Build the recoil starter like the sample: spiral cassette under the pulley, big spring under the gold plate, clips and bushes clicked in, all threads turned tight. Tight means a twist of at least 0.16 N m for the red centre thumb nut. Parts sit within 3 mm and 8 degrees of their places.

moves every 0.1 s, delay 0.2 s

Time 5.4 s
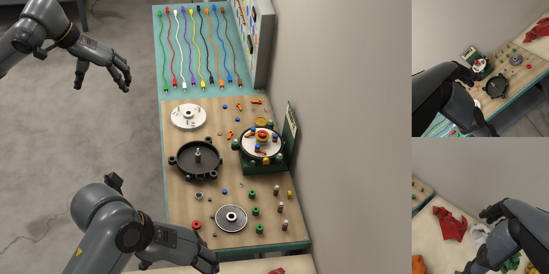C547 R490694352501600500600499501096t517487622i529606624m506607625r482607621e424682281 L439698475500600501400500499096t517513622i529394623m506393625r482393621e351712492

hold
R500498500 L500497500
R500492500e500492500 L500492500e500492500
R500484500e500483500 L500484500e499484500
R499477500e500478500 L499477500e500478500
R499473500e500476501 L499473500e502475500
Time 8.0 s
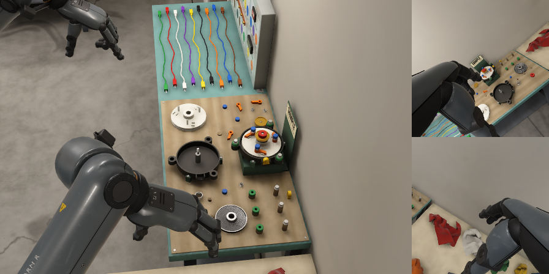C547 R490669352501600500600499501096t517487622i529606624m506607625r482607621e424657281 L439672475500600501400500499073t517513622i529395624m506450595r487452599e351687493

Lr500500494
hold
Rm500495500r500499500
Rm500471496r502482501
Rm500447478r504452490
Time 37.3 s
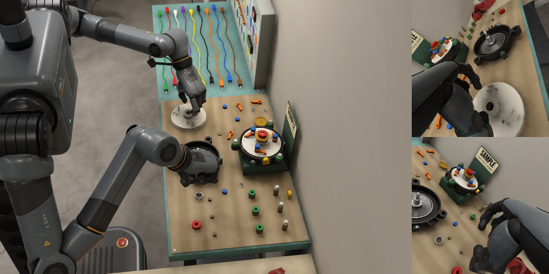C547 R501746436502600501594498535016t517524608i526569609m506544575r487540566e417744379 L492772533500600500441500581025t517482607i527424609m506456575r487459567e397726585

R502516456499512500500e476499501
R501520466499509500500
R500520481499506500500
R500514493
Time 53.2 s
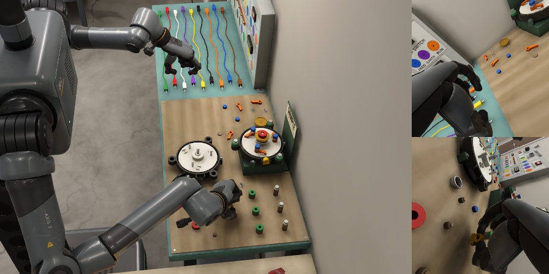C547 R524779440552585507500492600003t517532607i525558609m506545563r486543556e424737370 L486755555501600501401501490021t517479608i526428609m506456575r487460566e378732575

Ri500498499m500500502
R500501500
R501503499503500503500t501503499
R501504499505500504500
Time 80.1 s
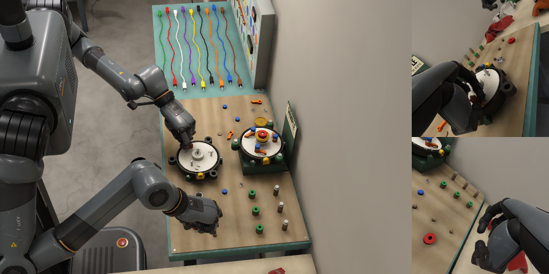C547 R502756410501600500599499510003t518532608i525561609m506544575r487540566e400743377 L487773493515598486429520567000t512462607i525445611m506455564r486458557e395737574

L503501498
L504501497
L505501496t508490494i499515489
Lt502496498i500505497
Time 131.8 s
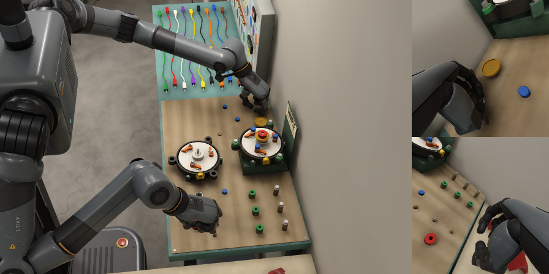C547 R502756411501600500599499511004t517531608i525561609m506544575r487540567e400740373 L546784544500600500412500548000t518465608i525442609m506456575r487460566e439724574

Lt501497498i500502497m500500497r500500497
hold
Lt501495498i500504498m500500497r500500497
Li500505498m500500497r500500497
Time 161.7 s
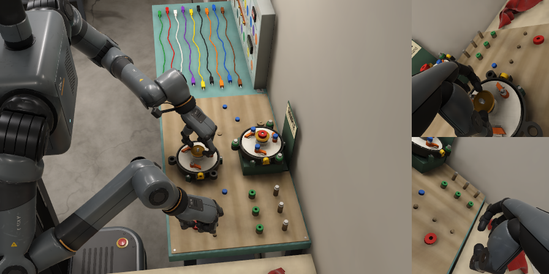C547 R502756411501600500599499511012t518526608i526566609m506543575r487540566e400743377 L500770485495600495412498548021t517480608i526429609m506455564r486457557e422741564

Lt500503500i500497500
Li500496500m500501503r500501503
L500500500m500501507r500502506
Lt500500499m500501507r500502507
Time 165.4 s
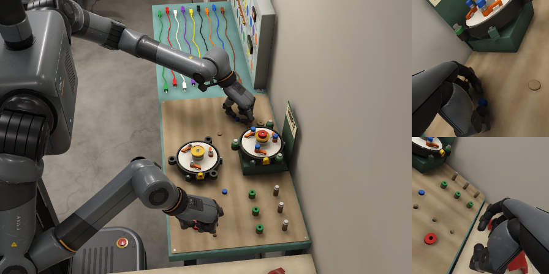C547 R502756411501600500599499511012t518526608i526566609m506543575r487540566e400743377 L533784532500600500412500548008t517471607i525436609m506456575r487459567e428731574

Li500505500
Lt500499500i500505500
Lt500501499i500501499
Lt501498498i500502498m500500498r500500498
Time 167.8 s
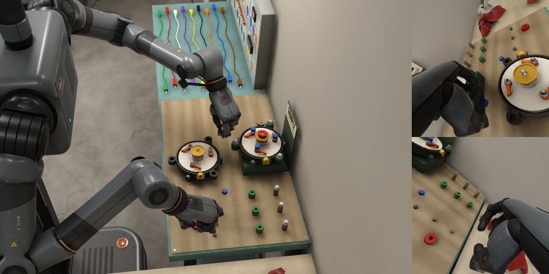C547 R502756411501600500599499511012t518526608i526566609m506543575r487540566e400743377 L516764497500600500447500585002t517468608i525443609m506455563r486458556e435727573

L489511479500509500500
L495514490500505500500
L498509497
hold
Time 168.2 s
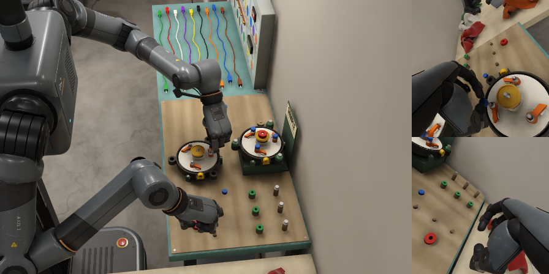C547 R502756411501600500599499511012t518526608i526566609m506543575r487540566e400743377 L510767486500600501463499593002t517468608i525443609m506455563r486458556e439728569

L500500500
L500500500
hold
L500501500
L501502500
L500504500
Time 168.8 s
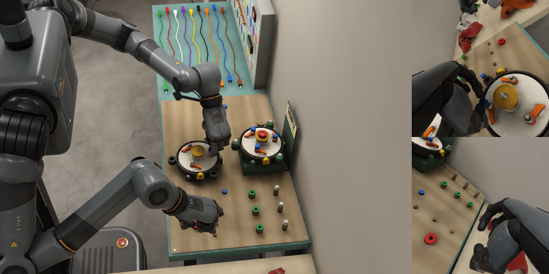C547 R502756411501600500599499511012t518526608i526566609m506543575r487540566e400743377 L510768485500600501464499593002t517468608i525443609m506455563r486458556e439729568

L500505500
L500504501
hold
hold
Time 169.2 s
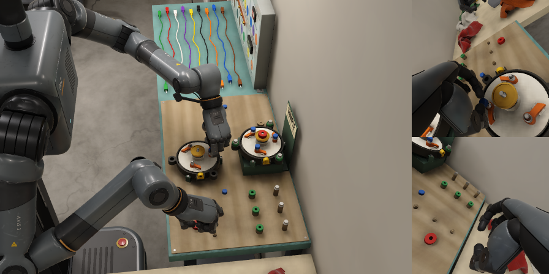C547 R502756411501600500599499511012t518526608i526566609m506543575r487540566e400743377 L510770485500600501464499593002t517468608i525443609m506455563r486458556e439729568

hold
L500500500t503485492i499513492m500500502r500500501
Lt505475485i498522484r500500502
L500501500
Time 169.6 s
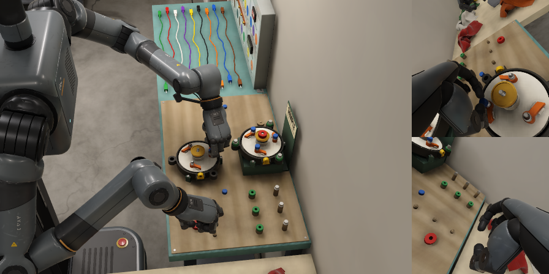C547 R502756411501600500599499511012t518526608i526566609m506543575r487540566e400743377 L510770485500600501464499593002t517468608i525443609m506455563r486458556e439729568

L500503500t506474484i498523483
L500504500t507473482i498523482
L500505500i498524481
R501500500 L500507500t508472482
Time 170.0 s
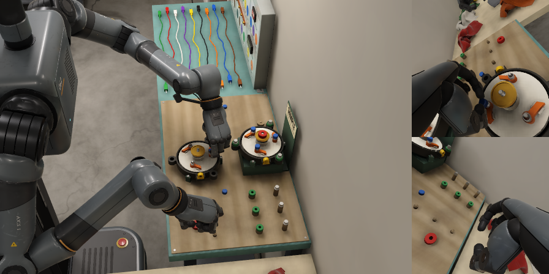C547 R501756411501600500599499511012t518526608i526566609m506543575r487540566e400743377 L510770485501600501464500593001t515467608i525444609m506455565r487458558e439729568

R501500500 L500510500
L500512500t508471481i498525480r500500499
L499514501t507471481i498526479
L499516501
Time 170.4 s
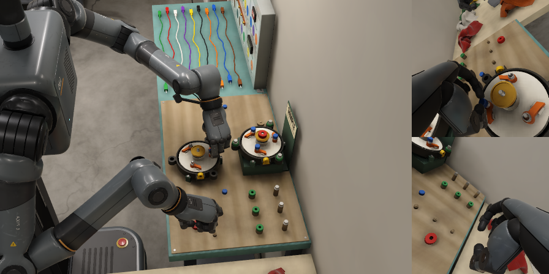C547 R501755411501600500599499511012t518526608i526566609m506543575r487540566e400743377 L511771485501600500464500593001t515467608i525444609m506455565r487458558e439729568

L500517501
Lt508470480i498527478m500500499
hold
L500516501t509469479
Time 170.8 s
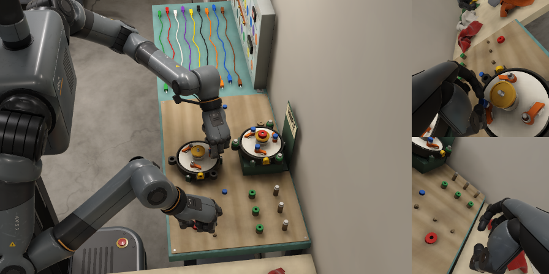C547 R501755411501600500599499511012t518526608i526566609m506543575r487540566e400743377 L510771485502600500464500593002t514468608i525444609m506455565r487458557e439730567

hold
L500515501t509468479i498528477r500500499
L500507501
L500500502t507474485i498523484
L500499501t502491496i499509495
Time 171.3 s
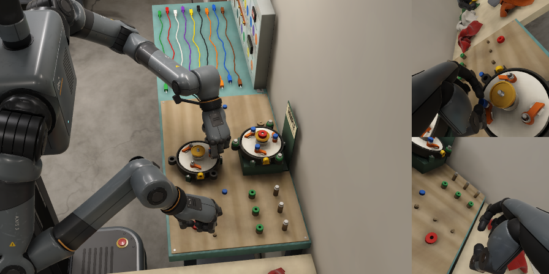C547 R501755411501600500599499511012t518526608i526566609m506543575r487540566e400743377 L510771485501600500464500593001t514467608i525444609m506455564r486458557e439730567

L500499501t500501499i500500499r500500501
Lt500502499i500498499
Lt500503499i500498499
Lt500504500i500497500
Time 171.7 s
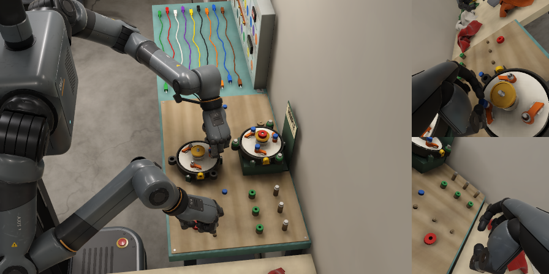C547 R502756411501600500599499511012t518526608i526566609m506543575r487540566e400743377 L510771485500600501464499593002t514468608i525444609m506455564r486458557e439729568

Lt502504500i501494500m500501504r500501504
Lm500500506r500502506
Lt502501500i500496500m500500506r500502506
Lt502500500m500500506r500501505
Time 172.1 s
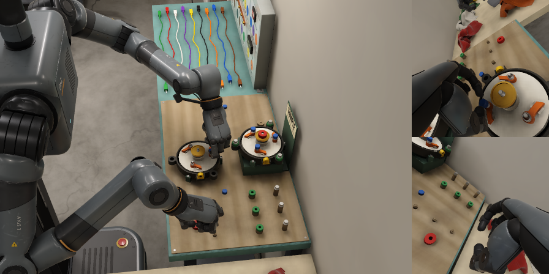C547 R502756411501600500599499511012t518526608i526566609m506543575r487540566e400743377 L510770485500600501464499593008t515472608i525439609m506456566r487458560e439729568

Lm500501505
Lt501499500r500500502
Lm500500502
Lr500500501
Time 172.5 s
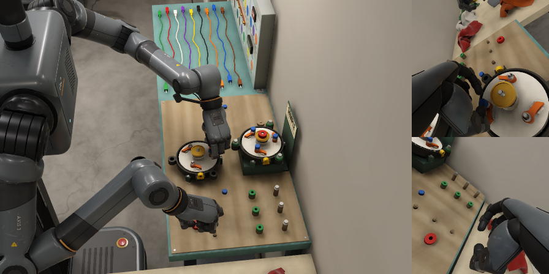C547 R502756411501600500599499511012t518526608i526566609m506543575r487540566e400743377 L510770485500600501464499593009t517472608i525436609m506456573r487460565e439729568

hold
R500500501i500499500 L500499500
R503503509500501500500t500501500 L500493500
R508506519500502500500 L500487502500499500500
R512510531500503500500 L497486510500495500500
R516512540500504500500 L494487519500490500500
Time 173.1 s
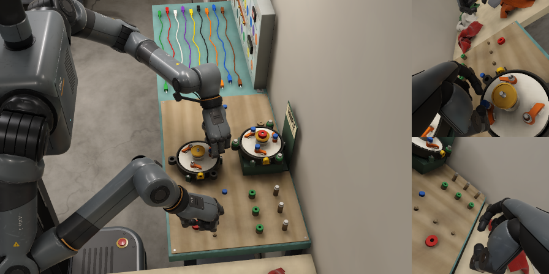C547 R502757413501600500600499510011t518526608i526565609m506543575r487540566e401743377 L510768485500600501464500593009t517471608i525436609m506456575r487460567e439729568

R518514546500505500500 L491488529500485500500
R518516548500505500500 L488490534499482501500
R518517548500505499500 L487491536499481501500
R518518547500505499500 L487492536500481500500
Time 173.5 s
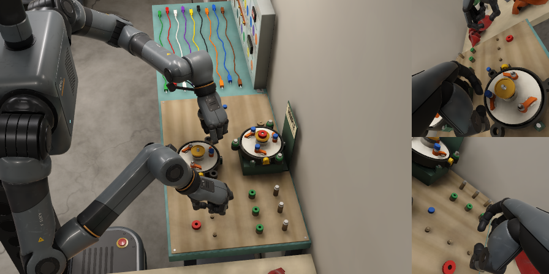C547 R510762430500600500600500503011t518527608i526565609m506543575r487540566e412748385 L507763494500600501448500586008t517471608i525436609m506456575r487460567e433728574

R517520544500505500500 L488493536501481500500
R515521539500504500500 L488494537501480500500
R510520527500503499500 L488494537500480500500
R505517514e505501506 L487494536500481500500
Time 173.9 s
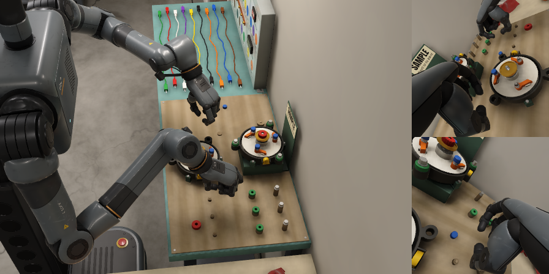C547 R517770450500600499600500495011t518527608i526565609m506543575r487540566e423751398 L502759510500600500426500567008t517471608i525436609m506456575r487460567e418726582

R502510505e502500500 L487494535500481501500
R500503501501500500500 L487495535500481501500
R500500499 L488496536501480500500
L488496537501480500500
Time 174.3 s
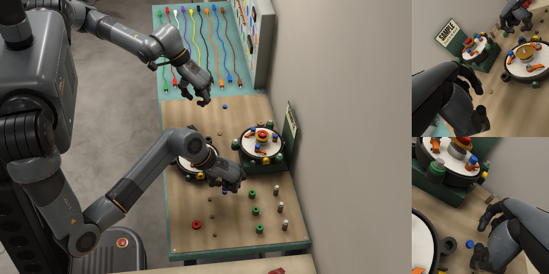C547 R519776456501600499600499494011t518527608i526565609m506543575r487540566e427752402 L496757526500600500410500543008t517471608i525436609m506456575r487460567e403723587

L488497537501481501500
L487498537500481501500
L488498535500481500500
L489500532501483500500
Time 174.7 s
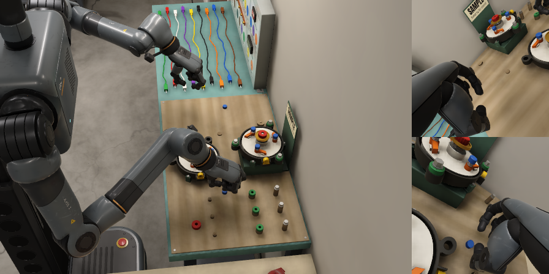C547 R519776456501600500600499493011t518527608i526565609m506543575r487540566e426752402 L491755541500600500401500516008t517471608i525436609m506456575r487460567e390721588

L491503525501487500500
L494504517501491500500
L498503509501495500500
R500500500
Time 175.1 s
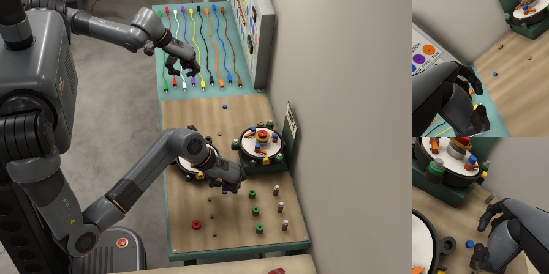C547 R519776456501600500600499493011t518527608i526565609m506543575r487540566e426752402 L487755554500600500400500493008t517471608i525436609m506456575r487460567e379720586

L500500500
hold
R500501500
R501510499
R501518499
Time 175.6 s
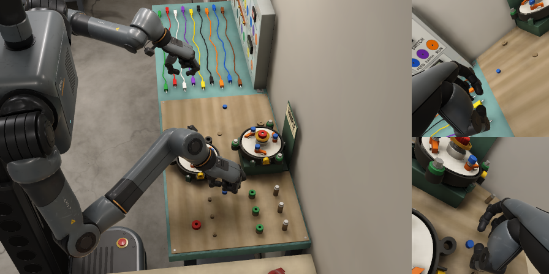C547 R519776456501600500600499493011t518527608i526565609m506543575r487540566e426752402 L486756555500600501401500490008t517471608i525436609m506456575r487460567e378721585

R501518499
R500514499
R500508499
hold
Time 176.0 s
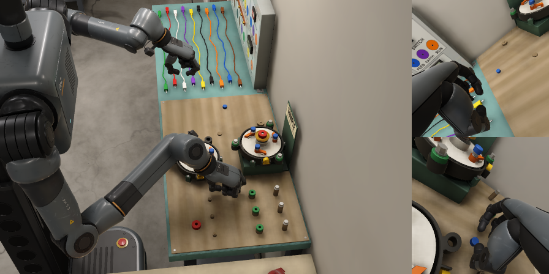C547 R520782455501600499600499494011t518527608i526565609m506543575r487540566e425752402 L486756555500600501401500490008t517471608i525436609m506456575r487460567e378721585

R500500500
Rt500502500i500497500
Rt500504500i500495500
Rt500504500i500494500
Rt500504500i500494500
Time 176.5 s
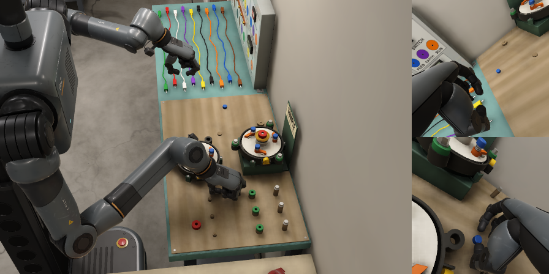C547 R520784455501600500600499493010t518527608i526564609m506543575r487540566e425752402 L486756555500600501400500490008t517471608i525436609m506456575r487460567e378721585

Ri500494500
Ri500494500
Rt500499499i500498499
Rt501502498i500497497m500500498r500500499
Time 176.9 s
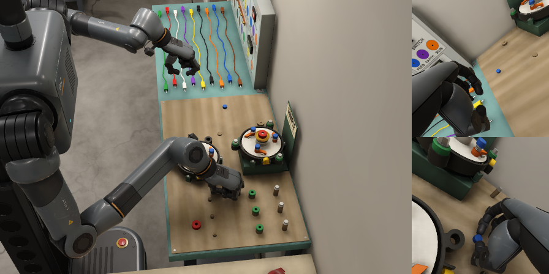C547 R520784455501600500600499493002t517531608i525557610m506543575r487540566e425752402 L486756555500600501400500490008t517471608i525436609m506456575r487460567e378721585

Ri500498497m500500497r500500497
Rt501505498i500496498m500500497
Rm500500497r500500497
Rt500504499i500497499m500500497r500500497
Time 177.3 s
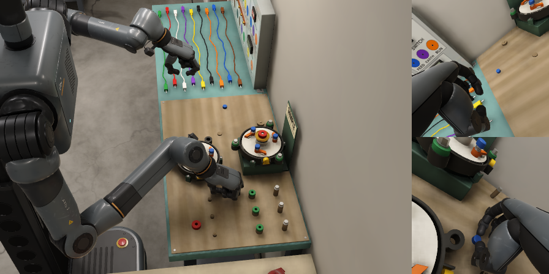C547 R520784455501600500600499494002t518531607i525556608m506544573r487540565e425752402 L486756555500600501400500490008t517471608i525436609m506456575r487460567e378721585

Ri500497499m500500497
R500499500r500501498
R500494500
R499486501
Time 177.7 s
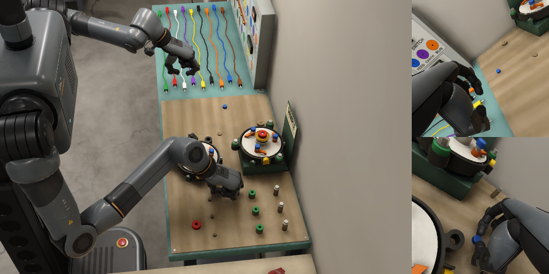C547 R520784455501600500600499493002t517531607i525555609m506544570r487540562e425752402 L486756555500600501400500490008t517471608i525436609m506456575r487460567e378721585

R491476507500503500500
R481469514500506500500
R469470522500510500500m500501499e496503516
R462475528500512500500i500496498r500501499e501501512
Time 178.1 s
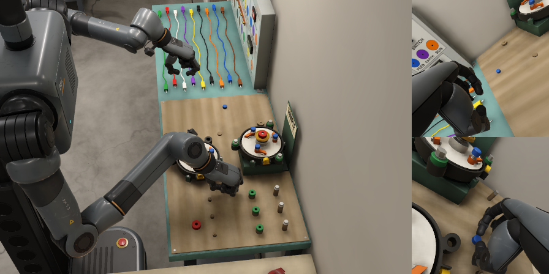C547 R518778456501600500600499492002t517531608i525556609m506544568r487541560e425752403 L486756555500600501400500490008t517471608i525436609m506456575r487460567e378721585

R460482529499512500500t501505498i499495498m500501498r500501498e507500508
R464489526499511500500t501506498m500500497r500501498e507500509
R474499519500509501500i499494497m500500497r500501498e502501509
R485506511500505501500t502507497r500501498e497501507
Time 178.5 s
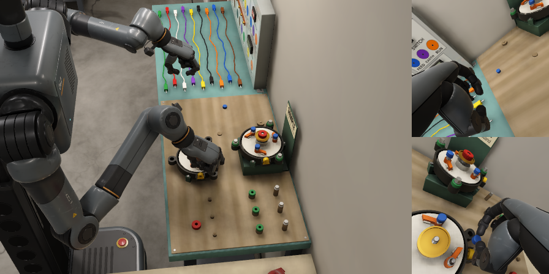C547 R504767467502600500597498476002t517531608i525556609m506545567r487542560e425753408 L486756555500600501401500490008t517471608i525436609m506456575r487460567e378721585

R493506505
Rt502505498i500495497
Rt501503499i500497498r500499500
R500500500m500500502r500499502
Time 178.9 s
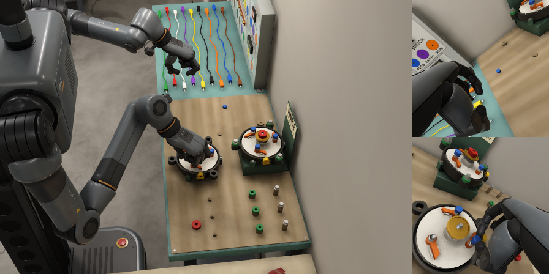C547 R496768473501600499595499468002t517531608i525555610m506545564r486543557e425753411 L486756555500600501401500490008t517471608i525436609m506456575r487460567e378721585

hold
R500500499m500500502r500499502
R501501498
R501504498
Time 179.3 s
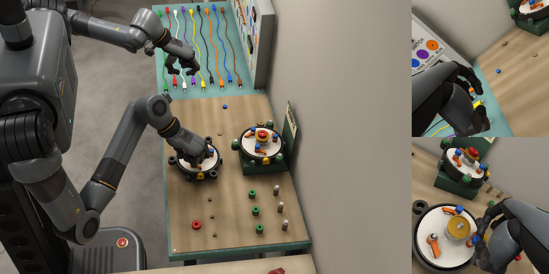C547 R496768473501600499595499468002t517531608i525555609m506544566r487542558e425753411 L486756555500600501400500490008t517471608i525436609m506456575r487460567e378721585

R501506499
R500504500
hold
hold
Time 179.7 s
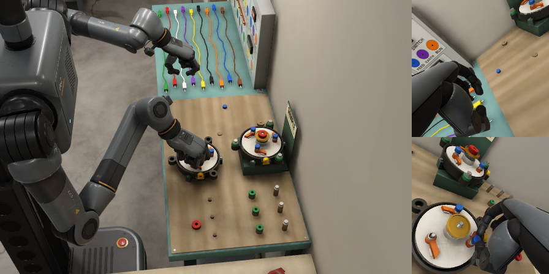C547 R496770472501600499595499468002t517531608i525555609m506545566r487541559e424753410 L486756555500600501400500490008t517471608i525436609m506456575r487460567e378721585

hold
Rt501507497i499494497m500499502r500500501
R500500500t502513494i499489493m500500501
R500502500t503516492i499486491m500500499r500501499
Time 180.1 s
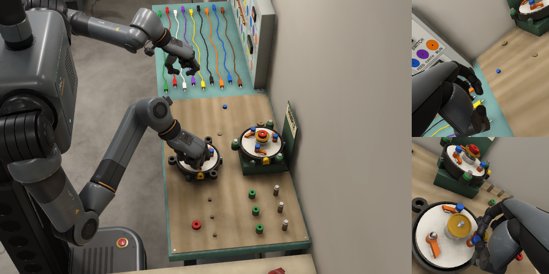C547 R496770472501600499595499468002t517531608i525555609m506545566r487541559e424753410 L486756555500600501400500490008t517471608i525436609m506456575r487460567e378721585

R500503500i499485490m500500497r500501498
R500503500t503517492m500500497
R500505500t504519491i499483489r500500498
R500507500r500500499
